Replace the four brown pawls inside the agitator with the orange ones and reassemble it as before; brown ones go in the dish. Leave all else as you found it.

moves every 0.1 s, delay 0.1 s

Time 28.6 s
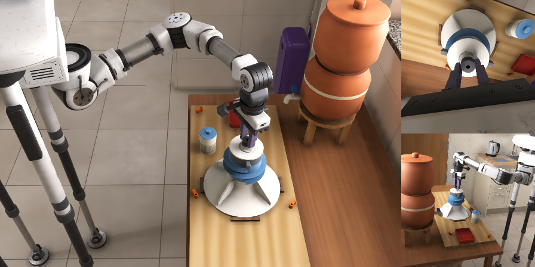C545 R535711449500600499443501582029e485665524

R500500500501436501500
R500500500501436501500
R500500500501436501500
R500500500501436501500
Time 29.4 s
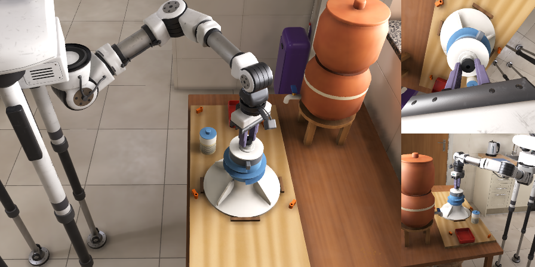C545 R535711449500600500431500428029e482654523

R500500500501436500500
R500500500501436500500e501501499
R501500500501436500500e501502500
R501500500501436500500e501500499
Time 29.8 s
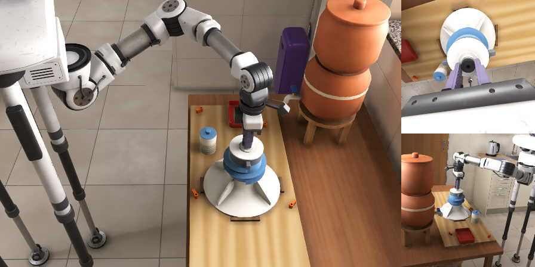C545 R535711449500600500513500401029e482653523

R500500500501436500500e501501499
R500500500501436500500
R500500500501437501500e500497498
R500500500501436501500e501499498
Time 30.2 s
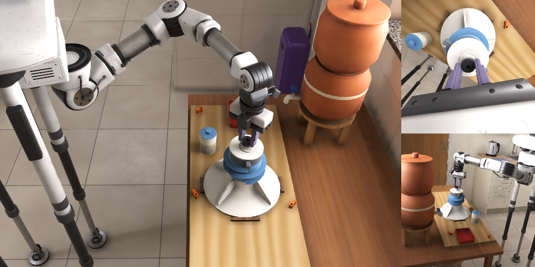C545 R535711449501600499590499456029e482653523

R500500500501436501500
R500500500501449501500e499494497
R500500500501473501500
hold
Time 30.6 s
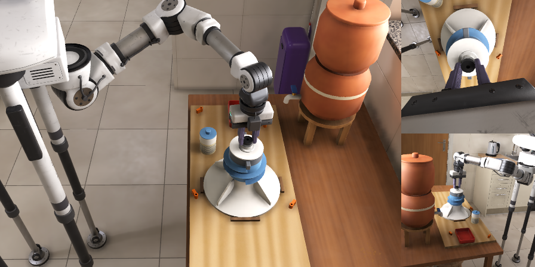C545 R535711449501600500598499521029e481652522

hold
hold
R500500500500500501511
hold
hold
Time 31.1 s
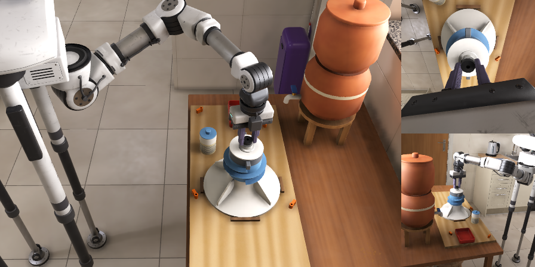C545 R535711449500600500597500523029e481652522

hold
R500500500500513500500
R500500500500537500500
R500500500499556500500
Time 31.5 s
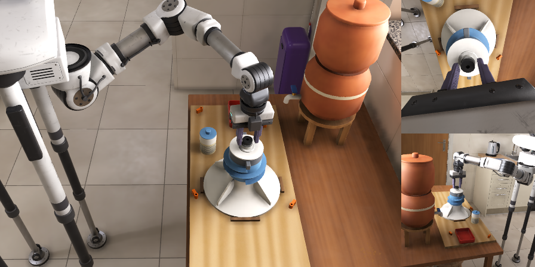C545 R535711449500600500599500512040e482652522

R500500500499563500500
R500500501499564500500
R500500500500564500500
R500501500500564500500
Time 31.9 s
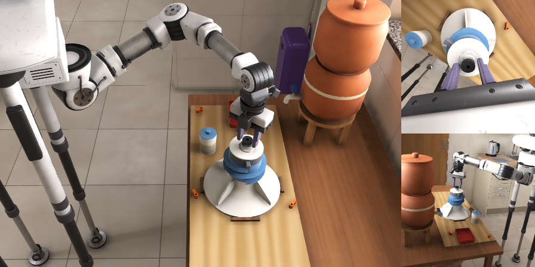C545 R535711449500600500573500432040e483657523

R500500499500564500500
R500500500499564500500
R500500500499563500500e504516501
R500501501499563500500
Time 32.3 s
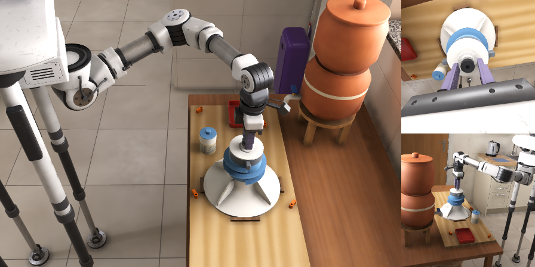C545 R535711449500600500494500400040e484662523

R500500500500564500500
R500500500500564500500
R500500499500564500500
R500500500499564500500e500503501
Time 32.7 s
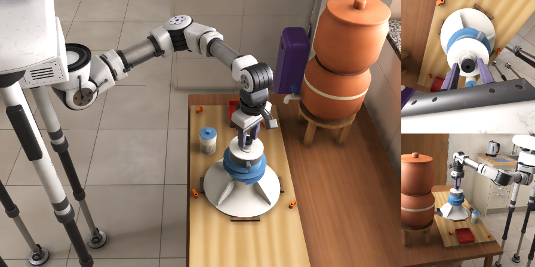C545 R535711449500600500413500451040e486668523

R500500500499564500500e499495500
R500500500500564500500
R500500500500564500500
R500500500499564500500
